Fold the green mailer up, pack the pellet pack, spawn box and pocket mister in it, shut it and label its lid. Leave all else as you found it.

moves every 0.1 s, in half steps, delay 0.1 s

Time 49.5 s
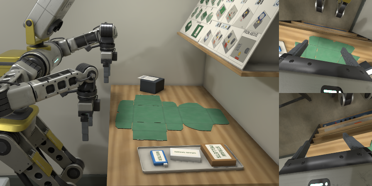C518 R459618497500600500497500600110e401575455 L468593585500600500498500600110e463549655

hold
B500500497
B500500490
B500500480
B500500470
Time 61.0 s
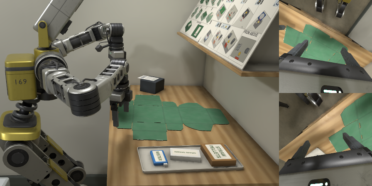C518 R488618530506599511527488595110e464572455 L478593592500600500470500595110e453549659

R518494476482488487500e504494501
R513496482488490490500e502496504
R508498488492494494500
R504498495
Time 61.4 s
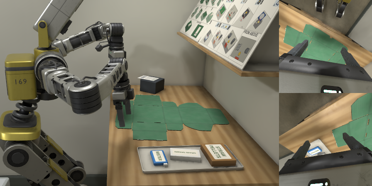C518 R492617524516599499517499599110e464570456 L478593592500600500470500595110e453549659

hold
R500500500
hold
hold
R501504511500500500489 L506514526501498498489
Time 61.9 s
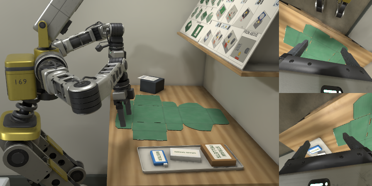C518 R493617524517599498516500599110e464570456 L478593592500600500470500595110e453549659

R501510524500500500471 L513530553501498496471
R499514536 L518542578501496496500
R496516541500500500482 L522548589502496494460
R498518543 L522552595504496493460
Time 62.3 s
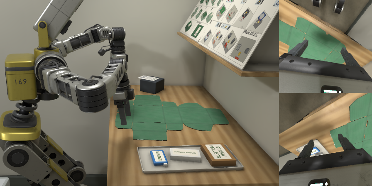C518 R493619529517599497516500599067e469570459 L481600605503600501467500595110e449553667

R499518544500500500481 L524554596504494493460
R499516544 L524554596504494493468
R498516543500500500482e539498544 L524552596502496494460
R498518543e536498544 L522552597502496494481
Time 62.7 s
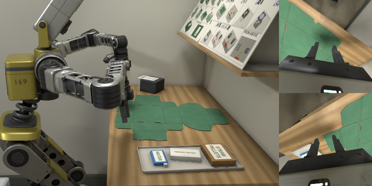C518 R492623539517598497516500599030e478571467 L486612626508600504464499593031e439561680

R499518544500500500483 L522552597502494491482
R499518544 L523554593502494491500
R498520540500500500492 L523554588504496493490
R497532531 L517558570504496495500
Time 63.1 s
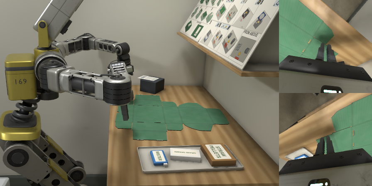C518 R492627549517598497516501599000e486571477 L491624647514599505461500592000e428568689

R499542523 L511558549
R500546513 L506554526500500497500
R500542506 L504546508500500497500
R499524502 L502526501
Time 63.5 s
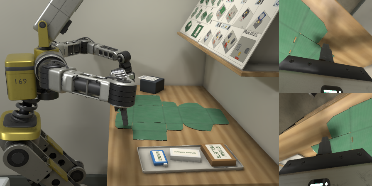C518 R492636553517598496516501599000e490576483 L493636657516599506460500591000e424574692

R500508500
hold
hold
R499508502 L498508499
R499516504 L497516497e504496498
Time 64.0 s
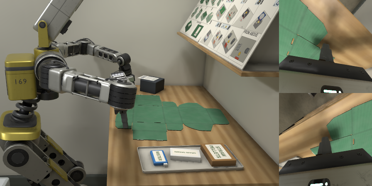C518 R492638553517598497516501599000e490577483 L493638657516599507459500591000e424575691

R499520507e504504508 L497520497e504500501
R499518507 L498518496
R501510508 L498512493
R499506510 L498506490
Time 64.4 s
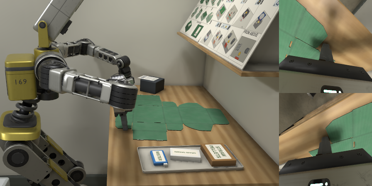C518 R492642554517598496516501599000e491578485 L493642656516598507459500591000e424576691

R498506514 L499506486
R499506517503498500500 L496504483499500502500
R500504513503494500500 L482504484
R502504510503488500500 L466504487
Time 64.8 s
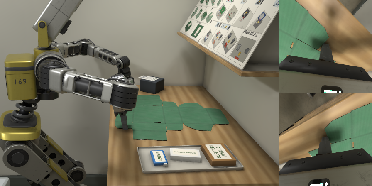C518 R492642555517598496516502599000e492579487 L492642655516598508459499591000e425576691

R504504508503484500500 L452504486
R505504507504484501500 L445504485
R505502507504484501500 L442502482
R505502507504482498500 L440502481
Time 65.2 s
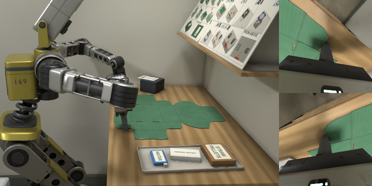C518 R492642556517599497505502600000e491578486 L484642654517598509458499591000e419576694

R506502508504482498500 L444502479
R508502509503482500500 L446502478
R508502509503484500500 L450502479
R507502511504486498500 L460502482
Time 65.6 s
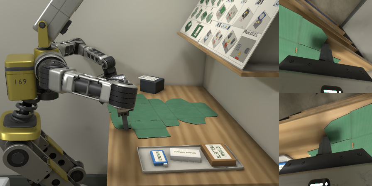C518 R492642556517599499492502600000e491578485 L472642652516598509458498591000e412576696

L476502485
hold
hold
hold
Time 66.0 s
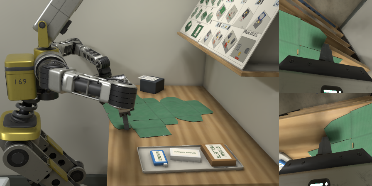C518 R493642556517599500486502599000e490578484 L466642651516598509459499591000e408576697

R501490511 L502490491
R498476514 L505476491
R492464519506500500500 L506464487494502498500
R491460523509500502500 L506462481491502498500
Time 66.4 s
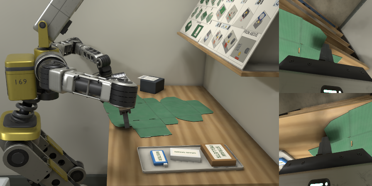C518 R493639557518598500487502599000e491577485 L467638651515598508459499591000e408575697

R492464525510500503500 L505466478491500498500
R495472522512500502500 L507472480490500497500
R499484504513500503500 L502482494487502497500
R505496488515500504500 L497496513485500496500
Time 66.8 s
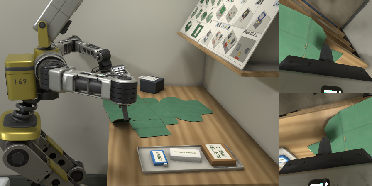C518 R492631560516598506487496599000e491574485 L467631648517598503459504591000e408573697

R507516480516500503500 L495518522485500496500
R507536480516500503500 L496538520485500496500
R507550485515500504500 L499550517485500496500
R506548490513500503500 L500548513487500497500
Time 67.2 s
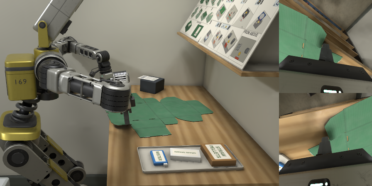C518 R493637556513598517487485598000e485577475 L467637652520598492459516590000e399575699

R504530493 L499530507
L500510503498500499500
R501504498500500500500
hold
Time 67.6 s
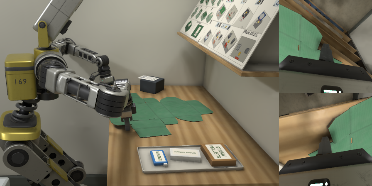C518 R494641555512597522487480597000e482579471 L466642653521597488460520589000e395577699

R500504500 L501500498
R499504507502500501500 L502500494497500500500
R497504513504500501500 L505500488496500499500
R494504519504500501500 L504502485496500499500
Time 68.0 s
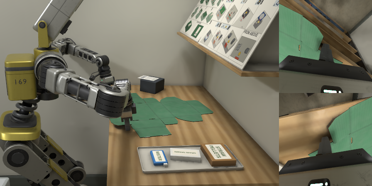C518 R494641555512597523487479597000e481580471 L467642653522597487460521589000e396577699

R495502522506500502500 L504500485493500499500e504492501
R497492519515500504500 L506490484485500496500e492494501
R497478516523500507500 L506476484477500493500e479496500
R493466523529500506500 L505466475472500492500
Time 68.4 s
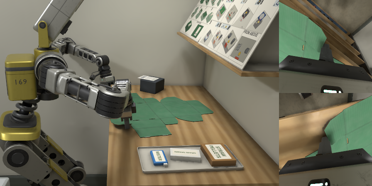C518 R493640558509595530488471595000e481580471 L468640650524595479460529587000e395576699

R490460531529500506500 L507464470472500492500
R486464535526500506500 L507466464474502494500
R487468537522500505500 L507468464478500495500
R488474539519500506500e506494502 L510472461481500494500
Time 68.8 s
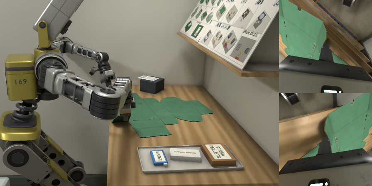C518 R491632564505588548490453588000e478579467 L469632644528588461462547580000e391575699

R486480541516500506500 L512480458484500494500
R488490545510500503500 L512492455490500497500
R487500546 L510500454496500499500
R486508548 L512508452
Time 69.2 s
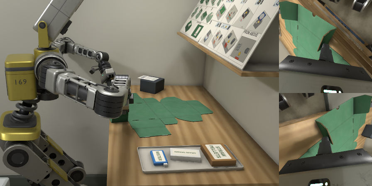C518 R488629574502583556492444583000e480579470 L472629634531583453464556574000e394576699

R486514548497500497500 L511516449503502500500
R487526546490500497500 L512526452510502501500
R488534542484500497500 L509534458516502503500e571500484
R491536529481500494500 L507536470519500506500e568500482
